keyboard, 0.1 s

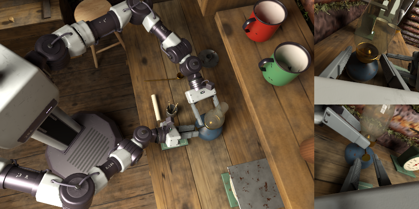R 148 948 238, 95 25 18, 30 -60 -74, 33. L 205 920 277, 36 35 -87, -92 0 -39, 78. Camera 1016, -1 94 35, 100 1 0

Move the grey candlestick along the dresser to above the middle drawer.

R> a6 r1 s2 L> a3 r3 w19 q1 x32
